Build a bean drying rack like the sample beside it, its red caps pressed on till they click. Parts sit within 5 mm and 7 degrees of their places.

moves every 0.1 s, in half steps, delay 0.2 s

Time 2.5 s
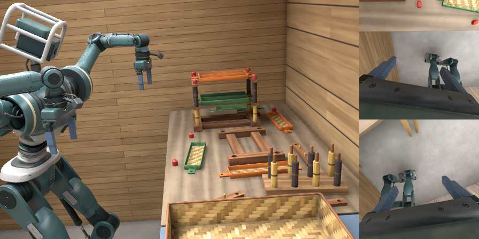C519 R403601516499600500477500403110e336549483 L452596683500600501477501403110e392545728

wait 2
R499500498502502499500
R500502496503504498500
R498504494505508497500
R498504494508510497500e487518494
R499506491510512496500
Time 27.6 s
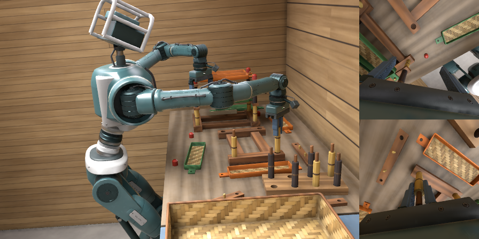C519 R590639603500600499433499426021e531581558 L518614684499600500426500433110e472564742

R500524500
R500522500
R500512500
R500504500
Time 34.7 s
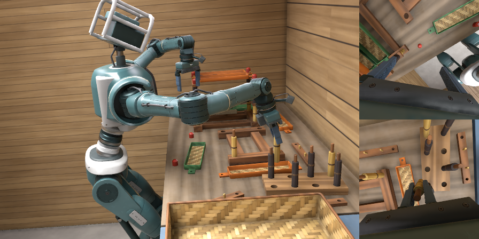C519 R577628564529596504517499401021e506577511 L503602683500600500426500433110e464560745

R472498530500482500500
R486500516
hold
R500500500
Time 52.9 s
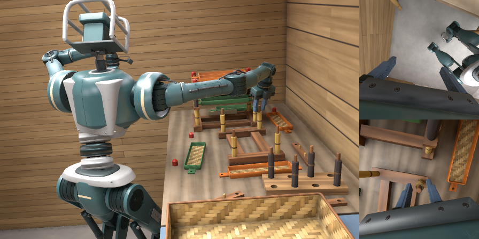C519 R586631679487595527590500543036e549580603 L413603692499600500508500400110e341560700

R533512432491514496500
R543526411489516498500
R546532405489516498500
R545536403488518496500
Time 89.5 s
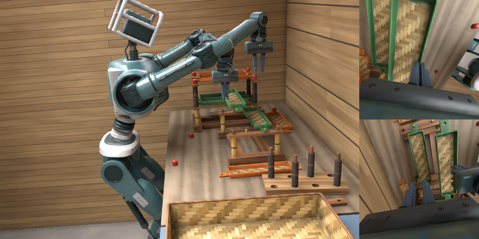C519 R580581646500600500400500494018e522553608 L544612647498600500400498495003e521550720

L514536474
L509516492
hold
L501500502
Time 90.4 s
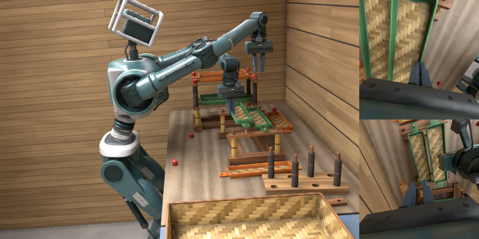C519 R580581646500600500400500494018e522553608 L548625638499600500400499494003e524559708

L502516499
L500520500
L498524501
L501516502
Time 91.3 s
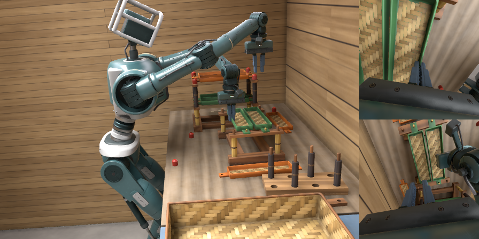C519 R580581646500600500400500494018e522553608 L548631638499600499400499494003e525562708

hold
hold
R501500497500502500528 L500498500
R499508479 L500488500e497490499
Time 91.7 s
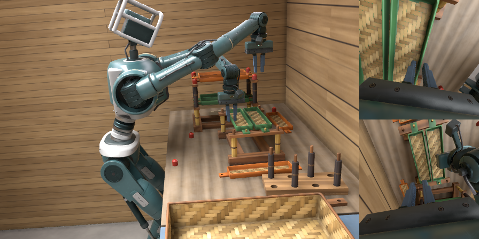C519 R580581646500600500400500494018e522553608 L548632638499600499400499494018e525562708

R497520457500504500500 L500476500e494482499
R494536428500510500500 L499470498
R493548403500512500500 L499470498
R491554389500512500500
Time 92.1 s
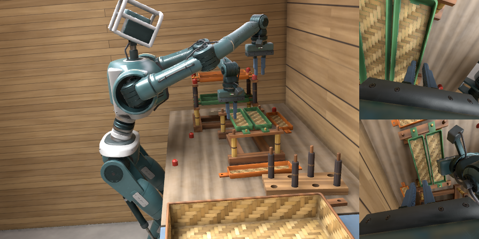C519 R580586637500600499400500499024e523556595 L548627638499600499400499494018e524560708

R490554388500514500500 L502498499
R490554388500514500500e473526401 L500504500
R491554389501514502500
R491554389501514502500
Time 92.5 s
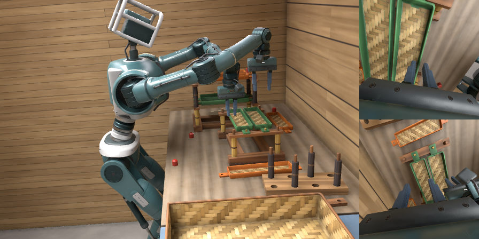C519 R578598612500600499400500509046e518563571 L548625638499600499400499494018e524559708

R490554388498514501500
R490554388498512501500
R491554389500512500500
R491554389500514500500
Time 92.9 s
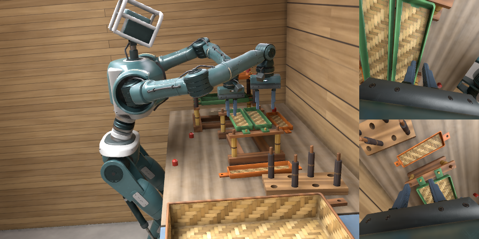C519 R576608591499600499402500518046e512568558 L548626638499600499400499494018e524559708

R491552389500514500500
R491550397500512500500
R493544407498510501500
R496532434498508501500
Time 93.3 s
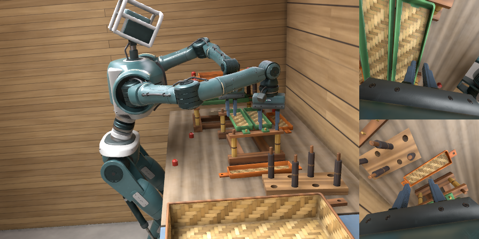C519 R573622563499600500404499529046e502576544 L548626638499600499400499494018e524559708

R498520459499506498500
R497510481
hold
hold
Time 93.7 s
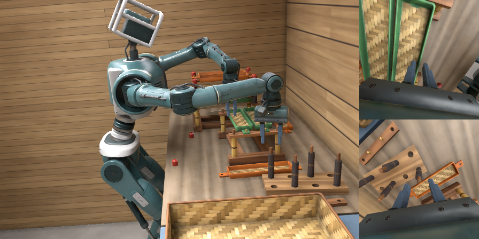C519 R573627553499600500406500533046e499578542 L548626638499600499400499494018e524559708

hold
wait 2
R500522500
R502546499
R502566499e499518498
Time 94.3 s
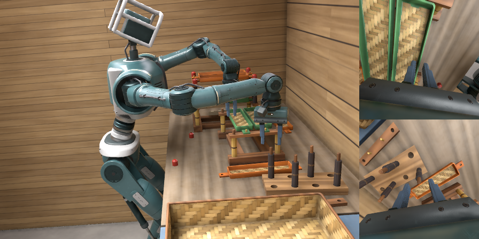C519 R572629553500600499406500533046e499579541 L548625638499600499400499494018e524559708

R500574500e500516500
R498560501e499518498
R500536500
R500516500
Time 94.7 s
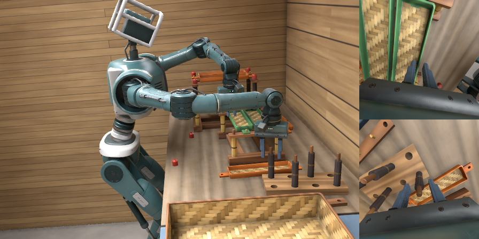C519 R572643553499600499406500533046e499583541 L548626638499600499400499494018e524559708

R500506500
hold
hold
R500500500500500500460
R500500500500500500460
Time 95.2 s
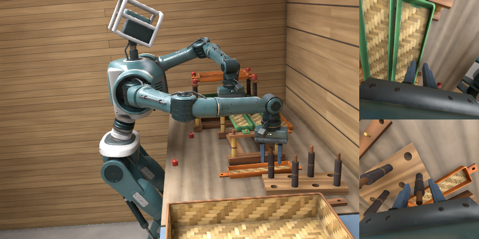C519 R573645553500600499406500533046e499584541 L548626638499600499400499494018e524559708

R500500500500500500460
hold
hold
hold
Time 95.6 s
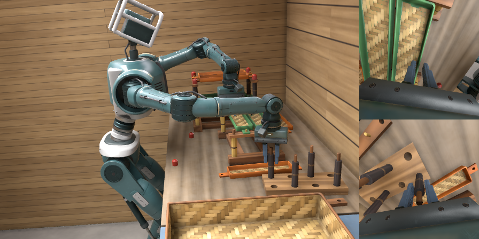C519 R573645553500600499406500533021e499584541 L548626638499600499400499494018e524559708

R500496500 L502500503
R500478500 L507496522
R500454504 L513490544500502500500
R495430522500494500500 L522482569
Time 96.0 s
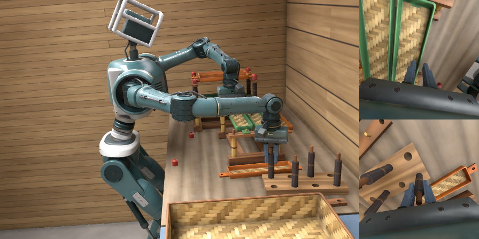C519 R573644553499600499406500533021e499584541 L548625639499600499400499494018e524559709

R487418544500486500500 L528478589500502500500e495488574
R481426574500478500500 L530478597500502500500e488484579
R475440599501472502500 L532478598500504500500e486490575
R474446609501468502500 L532478598e485496573
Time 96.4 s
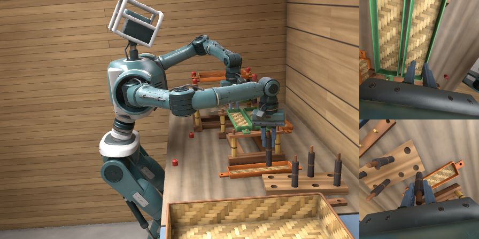C519 R570627563500600499403500523021e498578541 L554621658500600499400499496018e523556726

R474442609501466502500 L532478598501502502500e482498568
R475438606500468500500 L530478597501502502500e479498563
R476436605500468500500 L530478597500504500500e478500559
R475444606501468502500 L531478594
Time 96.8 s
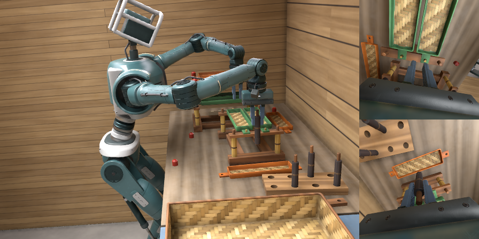C519 R564614586500600499400500499021e503572546 L561616680499600499400499498018e519556741

R472456610501470502500 L530480588502502499500
R468472615500470500500 L523486566
R468486617500470500500e535478556 L512490542
R469498619500468500500 L506496520
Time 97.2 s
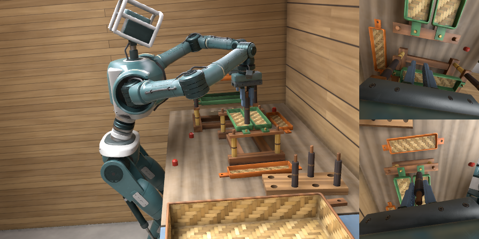C519 R558604611500600499403499475021e511567556 L567612698500600499400500500018e515557752

R470504621500468500500
R468506622501468502500
R470502621503470501500
R470500621502470499500
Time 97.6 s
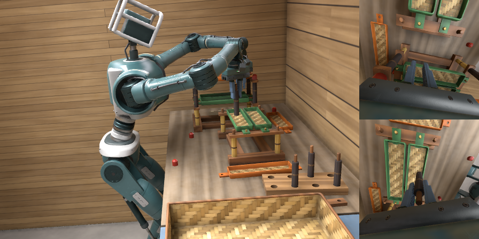C519 R551605638499600498412499452021e519564572 L568611701500600499400500500018e514557753

R469500619500468500500
R471502611500470500500
R475504599502474499500
R482504573502482499500
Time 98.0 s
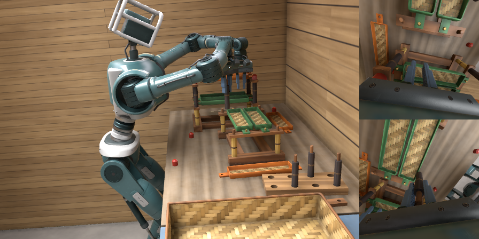C519 R544605664500600498426499433021e525563593 L568611701500600499400500500018e514557753

R488502545502488499500
R495500522
hold
hold
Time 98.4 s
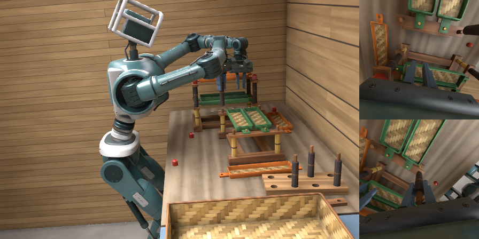C519 R542605675500600499433500426021e525563603 L568611701500600499400500500018e514557753

hold
R501512497
R501524497
R500524500
R500518500
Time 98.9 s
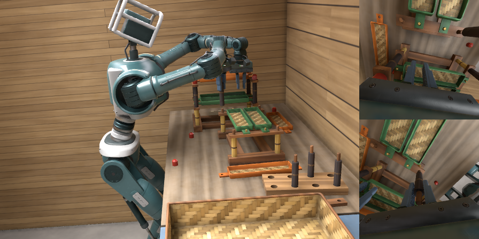C519 R542607675501600499433500426021e526564603 L568611701500600499400500500018e514557753

R500516500
R500518500
R500520500e501502497
R500518500
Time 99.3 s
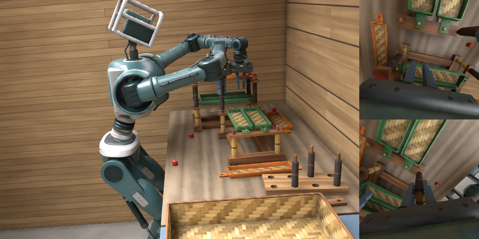C519 R542611675501600499433500426021e526566603 L568611701500600499400500500018e514557753

R500510500
L500500500
hold
hold
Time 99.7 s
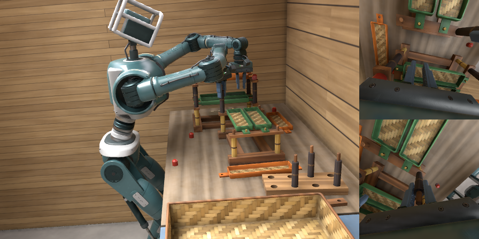C519 R542615675500600499433500426021e526566602 L568611701500600499400500500018e514557753

R500500500500500500515
hold
hold
hold
R500488500
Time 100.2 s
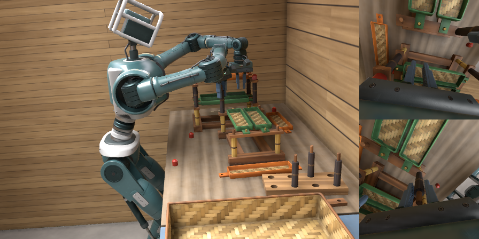C519 R542615675500600499433500426035e526566602 L568611701500600499400500500018e514557753

R500468500
R500444500
R500426500
R503432493500500500510
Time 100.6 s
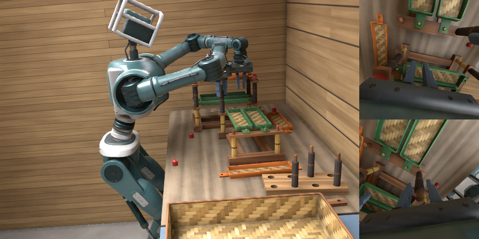C519 R542610675500600499433500426036e525563603 L568611701500600499400500500018e514557753

R510456482499498498500
R524484456495498496500
R542506424493496493500
R553520400492494491500
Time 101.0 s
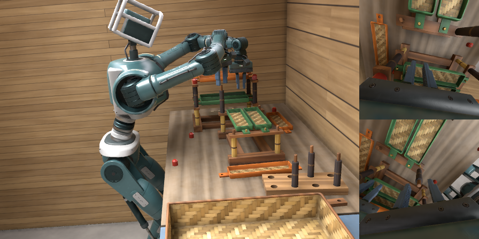C519 R543598672502600499434500425046e524558600 L568611701500600499400500500018e514557753

R558526390492494491500
R560528389491492489500
R560528389491492489500
R559526392491494489500
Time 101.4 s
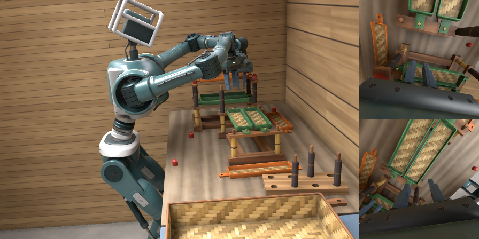C519 R555602650508599493437500423046e523562583 L568611701500600499400500500018e514557753

R559526392491494489500
R559526392491494489500
R558526390491494489500
R560526389493494488500
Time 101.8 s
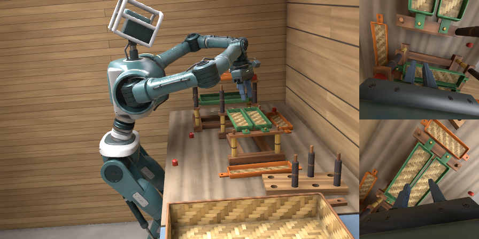C519 R568608626517598487441500419046e518566569 L568611701500600499400500500018e514557753

R561526390493494488500e476514454
R559526392493494488500e477512460
R559524392491494486500e476512463
R559526392491492486500e480518468
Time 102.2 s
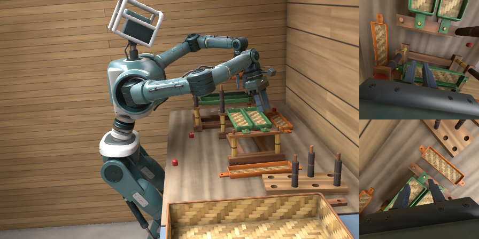C519 R580613604525595483445500417046e514569560 L568611701500600499400500500018e514557753

R559526392493492488500
R559526392493494488500
R559524392493494488500
R558524397494494487500
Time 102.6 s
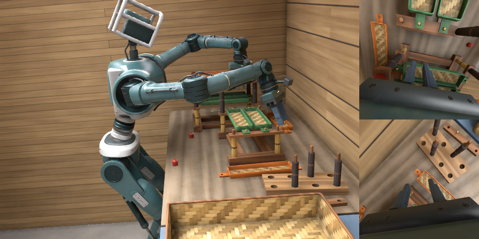C519 R595620577535591479450499413046e509574552 L568611701500600499400500500018e514557753

R553522405494494487500
R543518423495496489500
R530512450497498492500
R517504475498498497500
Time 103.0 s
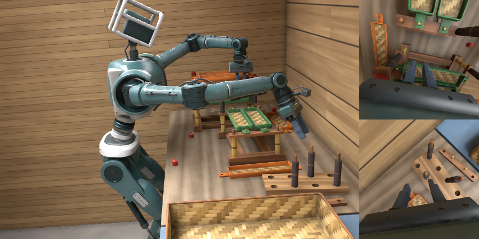C519 R606624557543587477454499411046e509577551 L568611701500600499400500500018e514557753

R509500492
R503500501
hold
hold
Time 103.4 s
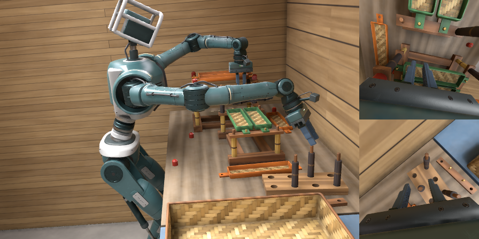C519 R610626549546586476455499411046e510579553 L568611701500600499400500500018e514557753

hold
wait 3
R498522501
R498548501502500499500
R500568500
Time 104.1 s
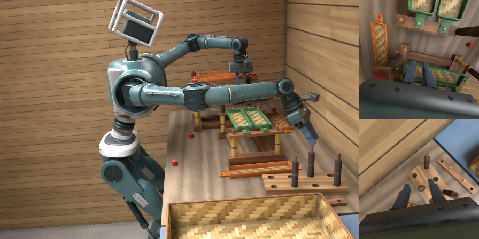C519 R610626549546586476455499411046e510579552 L568611701500600499400500500018e514557753

R500574500
R501560502
R501538502
R498516501
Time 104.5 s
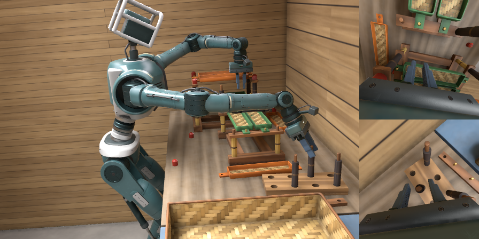C519 R610641550546586476455500411046e510586553 L568611701500600499400500500018e514557753

hold
R500500500
hold
R500500500500500500460
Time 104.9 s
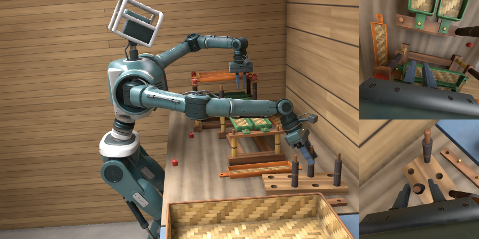C519 R610645550546586477455500411046e510587553 L568611701500600499400500500018e514557753

R500500500500500500460
R500500500500500500460
R500500500500500500464
hold
hold
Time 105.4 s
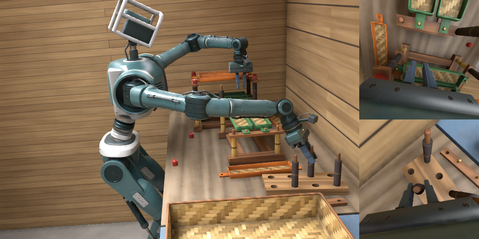C519 R610645550546586477455500411023e510587553 L568611701500600499400500500018e514557753

R500496500 L498500501
R500478500 L485500502
R499456503 L467498504
R497436521500496500500 L449498506e476488529
R494428546500490500500 L439500508e472488534
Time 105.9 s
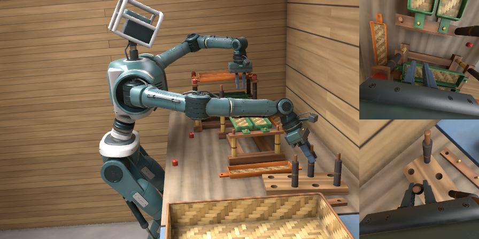C519 R610641550546585477455500411021e510585552 L566611701500600499400500500018e513557755

R488442579500484500500 L448500507e476494529
R485462607500478500500 L465500505
R484474621500476500500 L485502502
R488476623500474500500 L496500500
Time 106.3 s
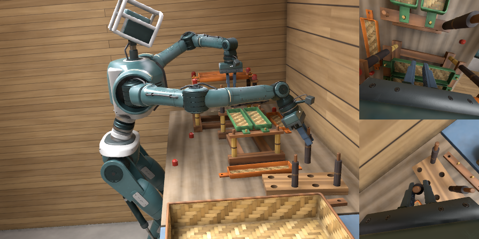C519 R608628563549585481463500407021e509579551 L554611703500600499400500500018e507555762

R494476625500474500500
R497478625501476502500e530478543
R495476626500476500500e529478546
R487476625500476500500
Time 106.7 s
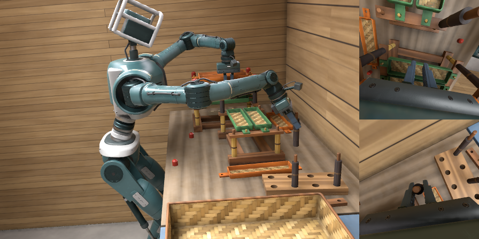C519 R605623587551585489480500402021e512577555 L553611703500600499400500500018e507555762

R476476622500476500500
R466476619500474500500
R463476618500474500500
R466476619501474502500
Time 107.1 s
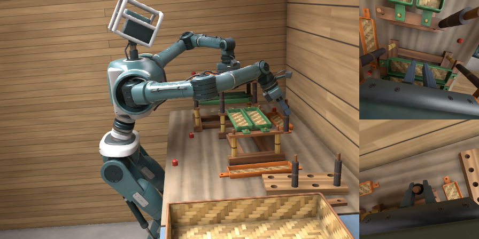C519 R601617618552585500500499400021e519572567 L553611703500600499400500500018e507555762

R473476621501476502500
R478474623500476500500
R481474623500474500500
R480476622502474499500
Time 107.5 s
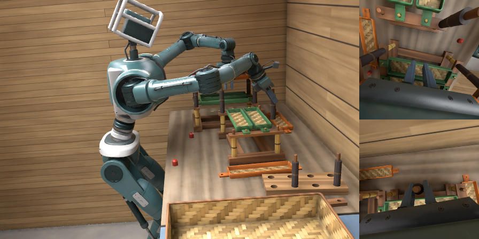C519 R595613641551586509517499402021e522570576 L553611703500600500400500500018e507555762

R479478613502478499500
R479480598500480500500
R484486572500484500500
R491490546502490499500
